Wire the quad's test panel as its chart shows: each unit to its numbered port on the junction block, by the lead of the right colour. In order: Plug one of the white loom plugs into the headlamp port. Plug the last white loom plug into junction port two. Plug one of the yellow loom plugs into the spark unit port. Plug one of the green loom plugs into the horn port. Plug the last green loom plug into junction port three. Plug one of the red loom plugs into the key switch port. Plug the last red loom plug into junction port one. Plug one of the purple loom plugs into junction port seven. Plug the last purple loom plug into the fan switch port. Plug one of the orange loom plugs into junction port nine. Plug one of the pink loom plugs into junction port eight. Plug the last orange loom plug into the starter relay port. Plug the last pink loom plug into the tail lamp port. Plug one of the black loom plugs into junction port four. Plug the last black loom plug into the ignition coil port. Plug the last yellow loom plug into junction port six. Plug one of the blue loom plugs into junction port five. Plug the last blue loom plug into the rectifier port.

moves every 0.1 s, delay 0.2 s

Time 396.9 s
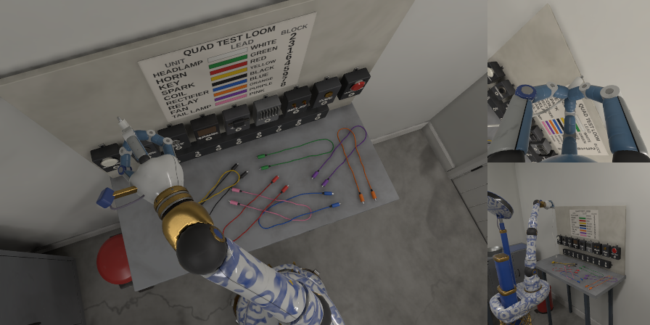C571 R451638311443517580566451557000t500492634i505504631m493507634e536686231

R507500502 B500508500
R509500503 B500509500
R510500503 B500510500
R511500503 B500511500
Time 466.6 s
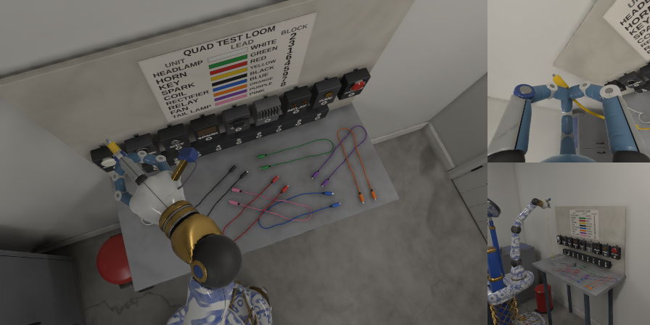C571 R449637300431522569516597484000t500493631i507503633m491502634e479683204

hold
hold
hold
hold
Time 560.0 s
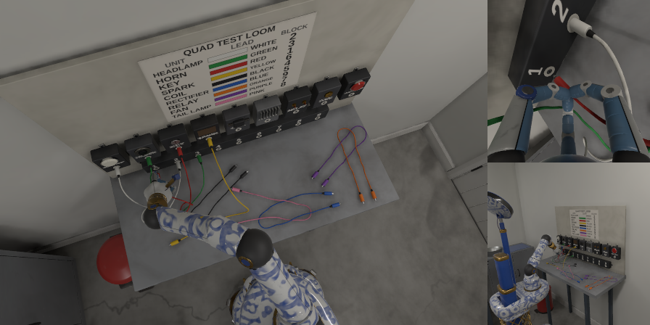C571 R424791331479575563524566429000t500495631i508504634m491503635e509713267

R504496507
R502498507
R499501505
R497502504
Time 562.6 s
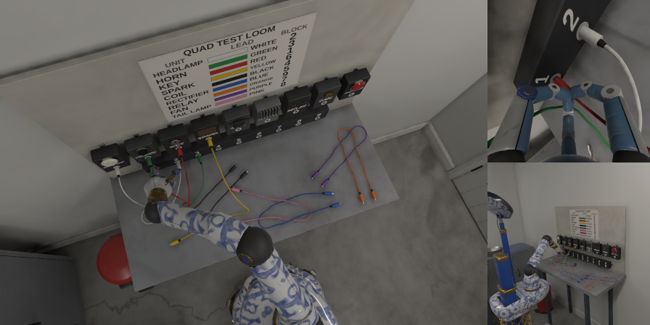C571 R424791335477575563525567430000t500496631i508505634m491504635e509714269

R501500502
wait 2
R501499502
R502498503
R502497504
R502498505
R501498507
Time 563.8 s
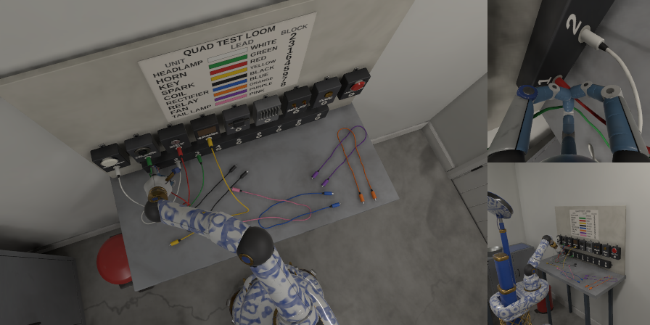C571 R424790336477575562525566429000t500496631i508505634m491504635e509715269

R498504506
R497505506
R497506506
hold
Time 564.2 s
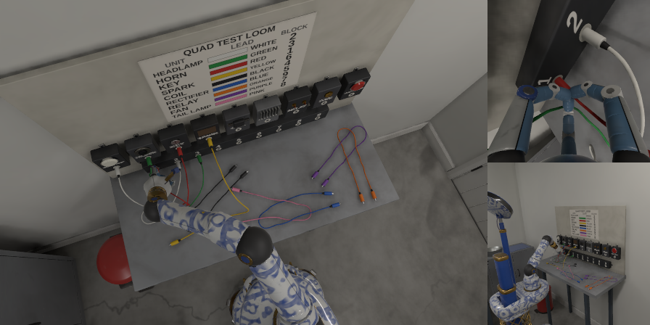C571 R423790336478575563525566429000t500496630i508505634m492504635e509715269

hold
R499502506
R501500506
R502500504
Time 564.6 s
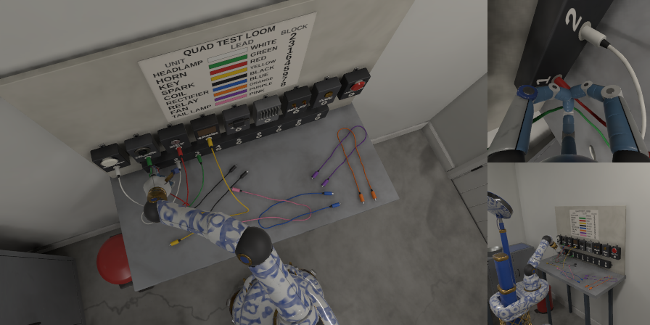C571 R423791336478575563524567430000t500496630i508505634m491504635e508715269

R502501501
R502501500
R501501499
hold
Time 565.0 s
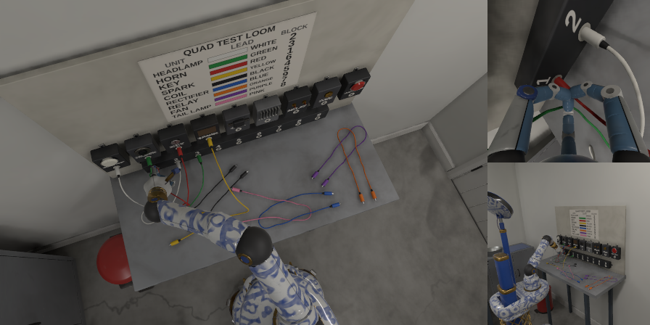C571 R424791336477574563524567430000t500495631i508505635m491504635e509715269

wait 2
R500500500t500513489i477487476m524488475
Rt500502496i489494487m512495487
R500499499t500489502i505503496m496504496
R501499498t500485502i510506498m490507498
R501498495i512508500m489509500
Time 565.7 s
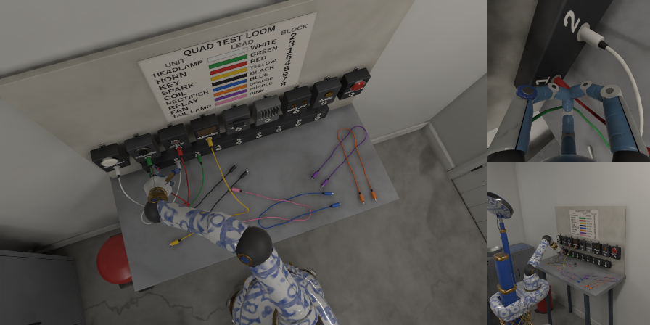C571 R424791336478575563524567430000t500494630i508504633m491503634e509715269

R502496494t500491502i508505502m492505501
R503491492t500497500i503502501m497502500
R504487489
R504485489m501500500
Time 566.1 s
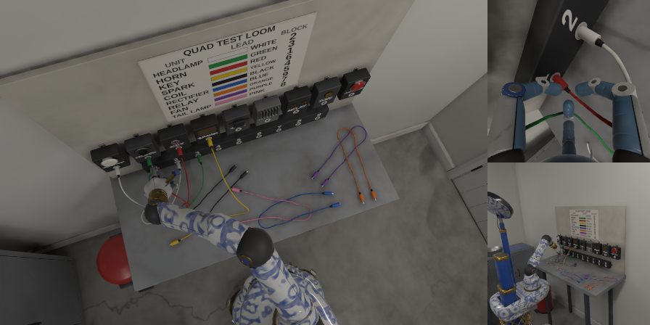C571 R424789333478575563524567430027t500479633i519511632m481511632e510712267

R503486491t500501500
R502490494
R501494497
hold
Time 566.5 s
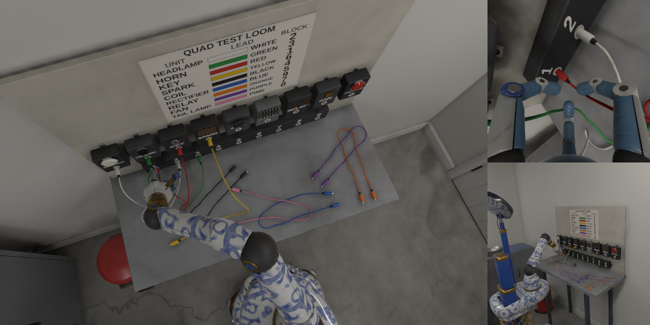C571 R426783329478574563524567430026t500479633i519511633m482511632e512708264

hold
hold
R504499489e505496497
R508497478
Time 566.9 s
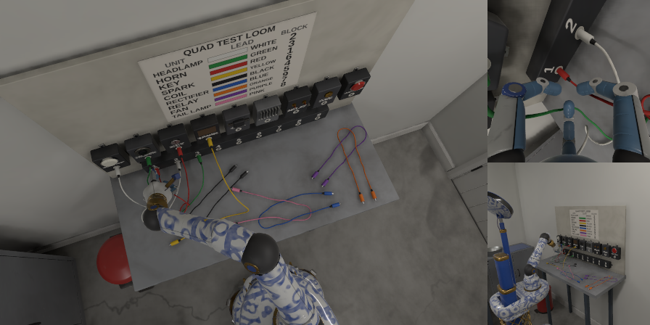C571 R426783329478575563524567430026t500479633i519511633m482511632e512708264

R512494468
R513492460
R513485459
R512479462
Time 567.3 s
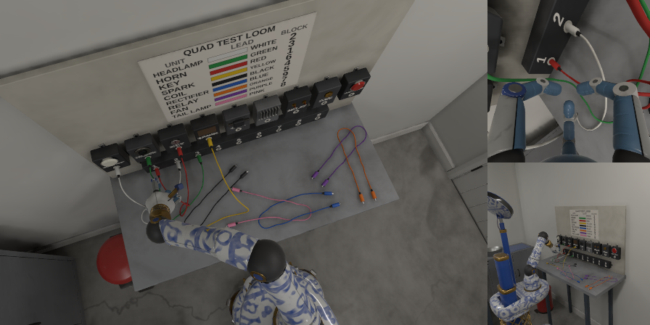C571 R431780315477574563524567430026t500479633i519511633m482511632e517701257

R510476471
R507476481
R503483490
R501492496
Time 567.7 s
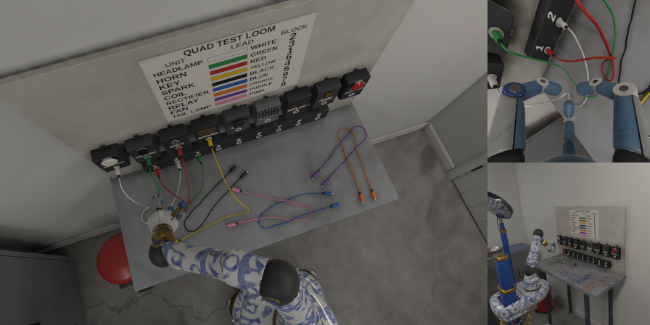C571 R435771303477574563524567430026t500479633i519511633m482511632e523693246

R501497500
hold
R500499500
hold
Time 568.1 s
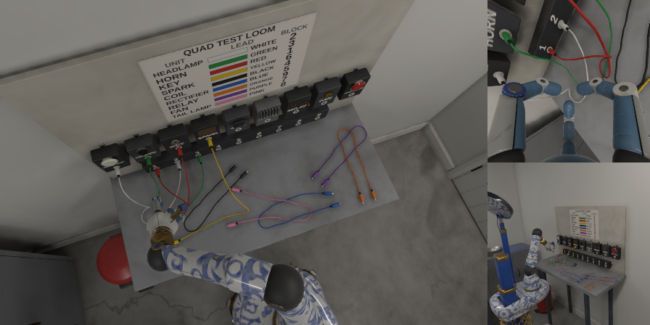C571 R435768301478574563525567430026t500479633i519511633m482511632e524692245

B500499500
B500493500
B500482500
B500470499
B500460499
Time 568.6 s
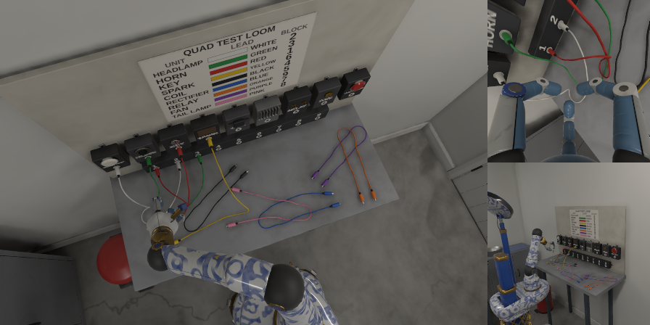C571 R437768302478575563525567430026t500479633i519511633m482511632e527692246

B501453499
B501448499
B500446499
B500448499
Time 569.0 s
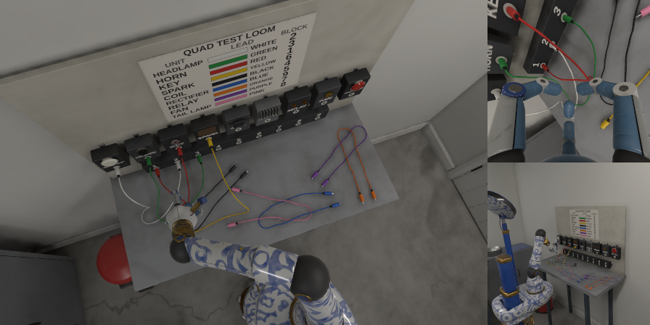C571 R455768308478575563524567430026t500479633i519511633m482511632e546692253

B500453499
B500461499
B500471499
B500483500
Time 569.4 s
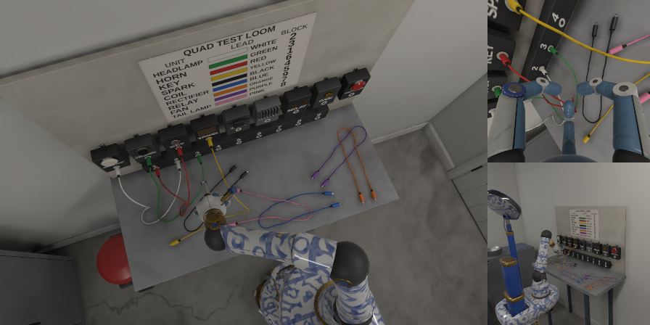C571 R476768316478575563524567429026t500479633i519511633m482511632e566692259

hold
hold
hold
hold
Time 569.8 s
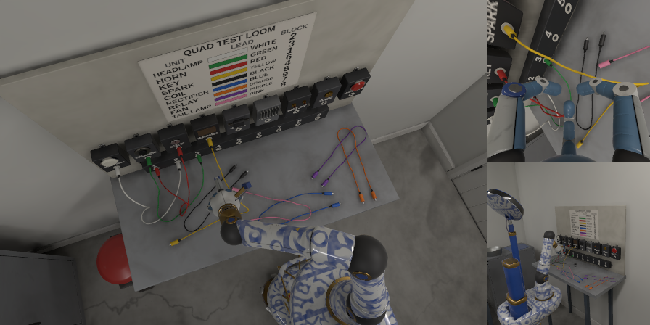C571 R482768317478575563524567429026t500479633i519511633m482511632e570692260

hold
hold
R506500499500506500500
R512500498499513500500
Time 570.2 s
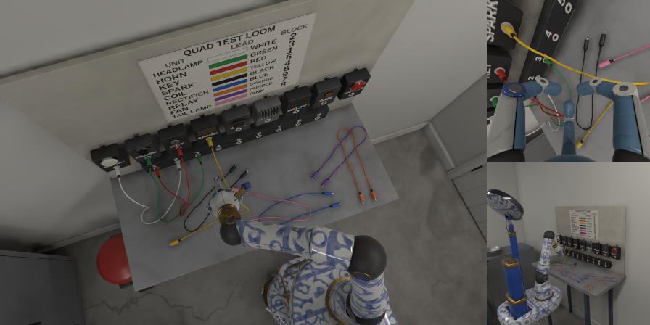C571 R482768317478575563524567429026t500479633i519511633m482511632e570692261

R515501497499517500500
R516501496499519499500
R517501496498519499500
R518501497498519500500
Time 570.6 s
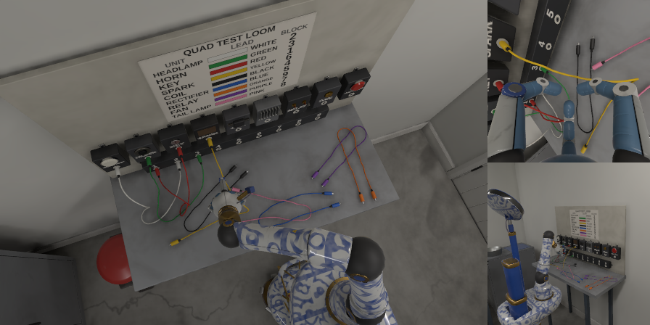C571 R487769317491575565510566425026t500479633i519511633m482511632e567693260

R518501496498520500500
R518501496498520500500
R517501496498520500500
R517501496498519500500
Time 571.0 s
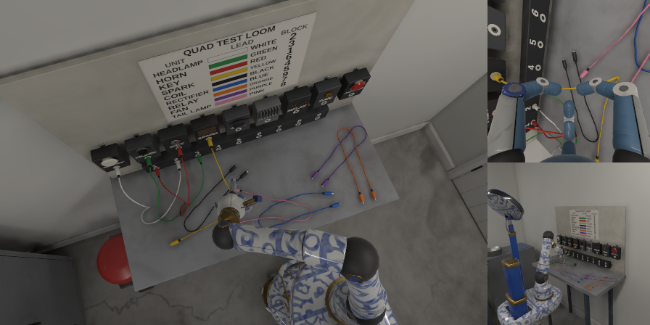C571 R496769315509577563487563424026t500479633i519511633m482511632e565694260

R518501497498519500500
R518501496499520500500
R518501496499520500500
R518501496498519500500
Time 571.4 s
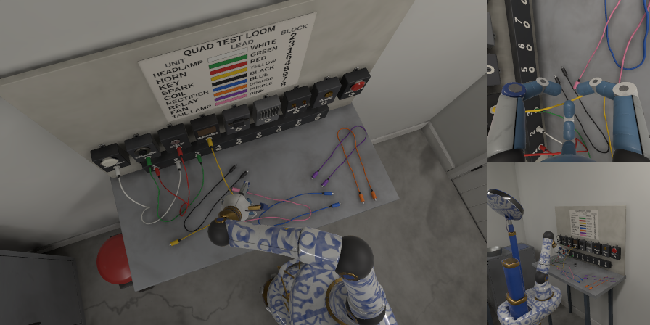C571 R504770313526579555465561429026t500479633i519511633m482511632e563695261

R518501497498519501500
R518501497498519501500
R518501497498519501500
R518501497499520501500
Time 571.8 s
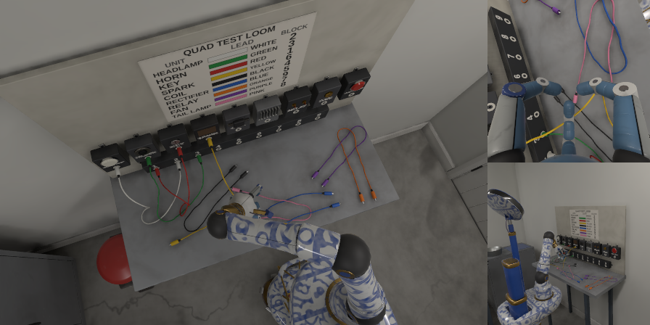C571 R512770311540581543444559441026t500479633i519511633m482511632e562696262

R519501497499520501500
R518501497499519501500
R518501498499519501500
R518501498499519501500
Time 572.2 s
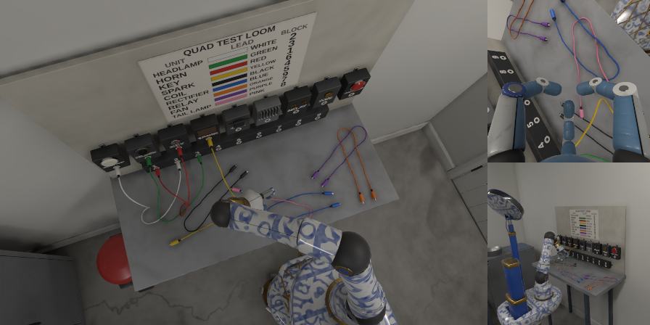C571 R521771309549582529428557459026t500479633i519511633m482511632e563696264

R518501499499519501500
R519501499499520501500
R518502499500520501500
R518502499500519501500
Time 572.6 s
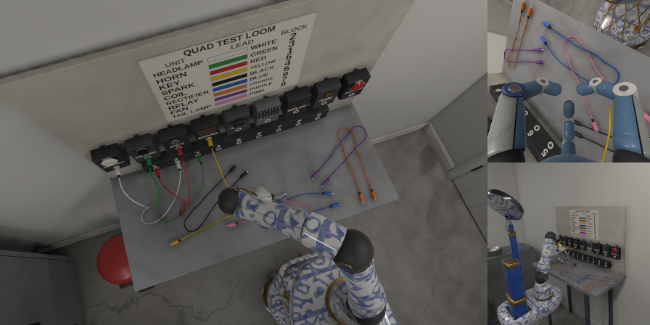C571 R529772308553584513419555481026t500479633i519511633m482511632e566696265

R518501499500519501500
R519501499500519501500
R519502499500519501500
R518502499500519501500
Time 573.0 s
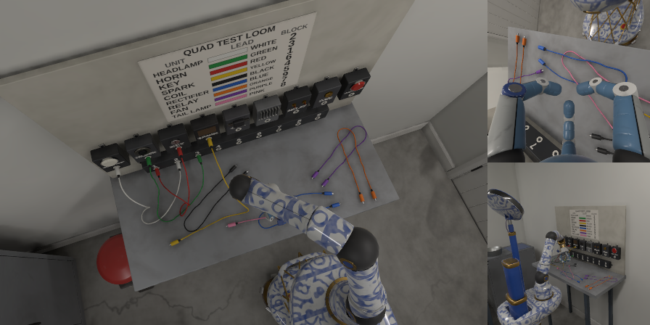C571 R537773307553585497416553506026t500479633i519511633m482511632e569695266

R518501499500519502500
R519501499500519502500
R519502499500519501500
R518502500500519501500
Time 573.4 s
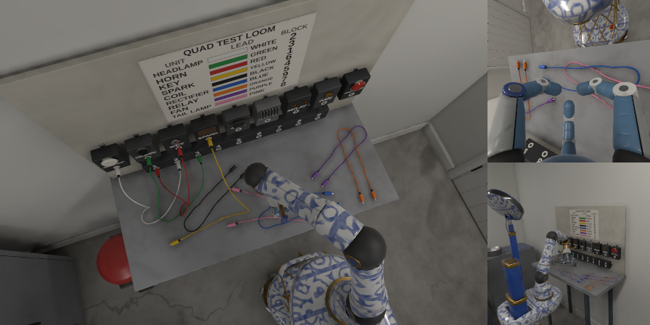C571 R545773306548586482420551531026t500479633i519511633m482511632e573694266

R518502500500519501500
R519501499501520501500
R518501500501520501500
R518502500500519501500
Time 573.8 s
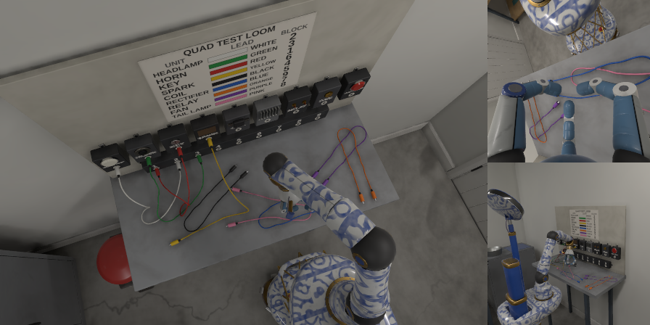C571 R553775306539587470431550553026t500479633i519511633m482511632e578692265

R518503502500519500500
R518503503501519500500
R518503503500519500500
R517503504500519500500
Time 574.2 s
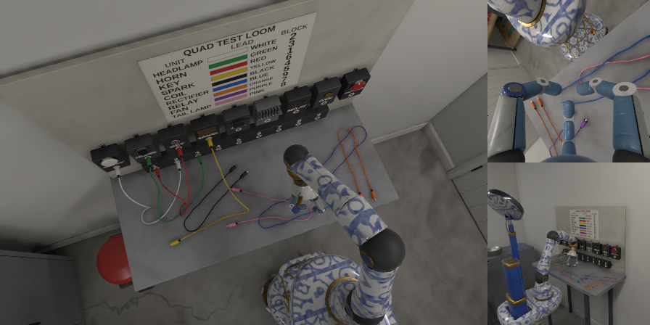C571 R560776306528587460450549572026t500479633i519511633m482511632e582691265

R516504507500519500500
R516504509499519500500e511503509
R515505511499519500500
R514506513499519500500
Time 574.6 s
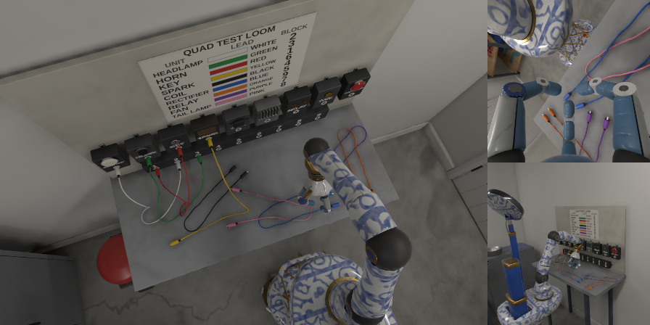C571 R567777308515587454473549583026t500479633i519511633m482511632e586692267

R513506515498519500500
R513507518498519500500
R512508520497519500500
R511509521497519500500
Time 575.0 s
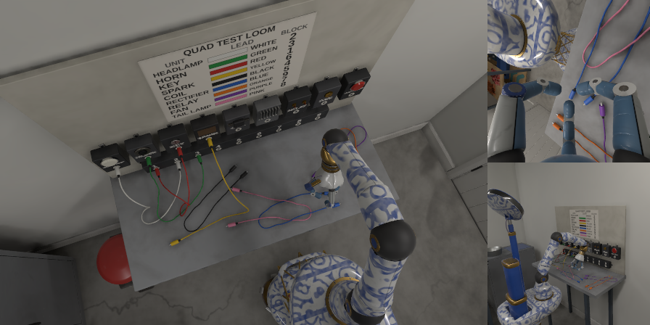C571 R573780314501586449498551586026t500479633i519511633m482511632e589695274

R510510524497519500500
R509509525497518501500
R509510527496518502500
R509511528496519502500
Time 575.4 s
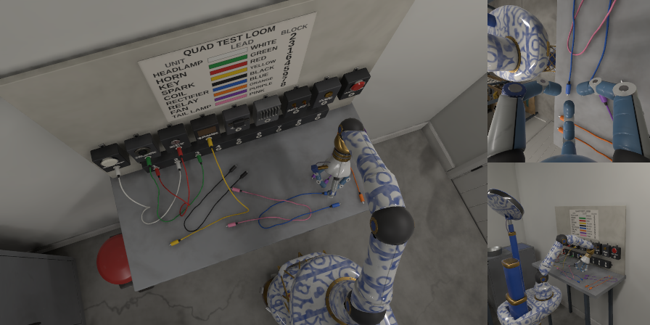C571 R577784324485583446522556580026t500479633i519511633m482511632e593702284

R508512530496519502500
R507513529496518502500
R506519524498515502500
R504524518499511502500
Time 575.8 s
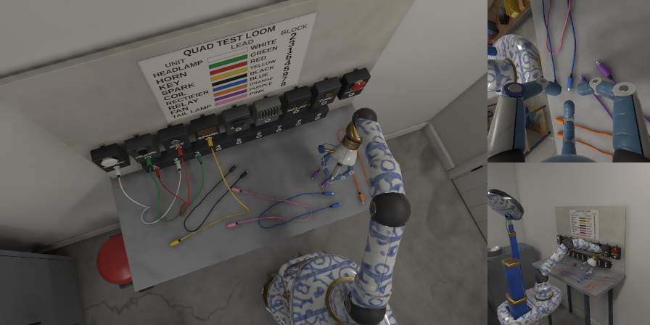C571 R580788337468579447542562567026t500479633i519511633m482511632e598714295

R502518509
R501510503500502501500
hold
hold
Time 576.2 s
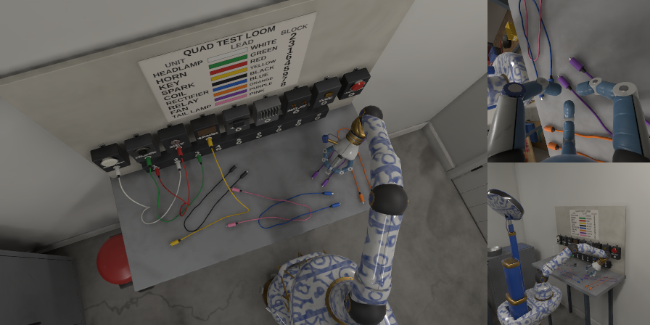C571 R582796344460576450549564559026t500479633i519511633m482511632e600720299

hold
R490502501501501500500
R481504502501502500500
R478507502500502499500
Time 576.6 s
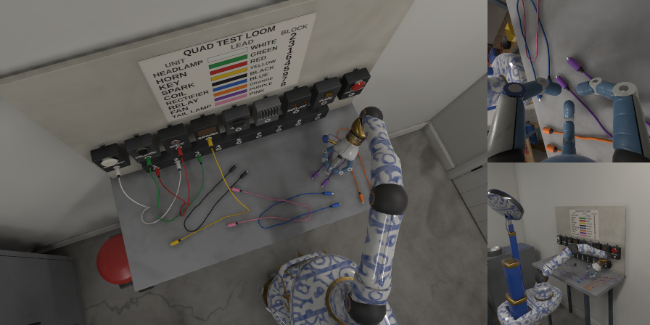C571 R581797344459577451549564559026t500479633i519511633m482511632e600720299

R482510502500502499500
R489512502
R497513501
R500511500
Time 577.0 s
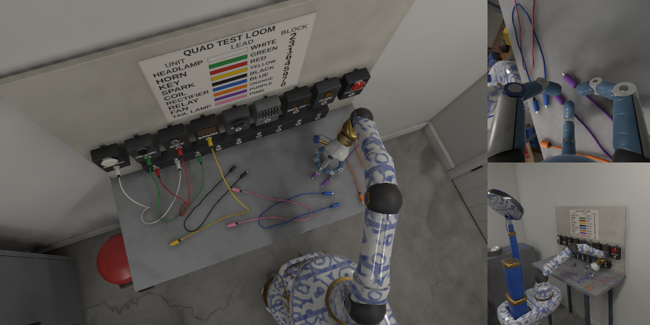C571 R573801345458577452551564558026t500479633i519511633m482511632e596721300

R500508500
R500504500
Rm500501501
hold
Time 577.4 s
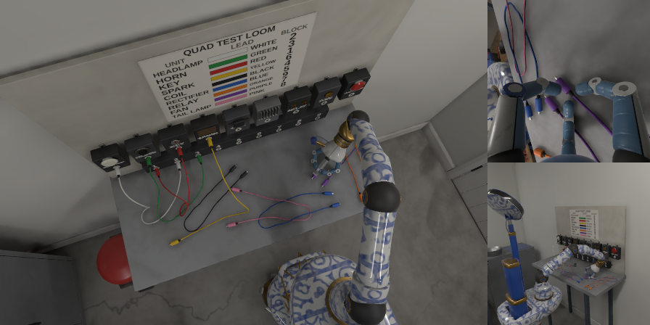C571 R573804345458577452551563558025t500479633i518509632m482509632e597722301

Ri500503501
Rt500503500i498501501m502501501
R498503498t500505500i496500501m504499501
R497503497t500505500
Rt500504500i495499500m505499500
R499503498499500501500t500504500i495499500m505499500
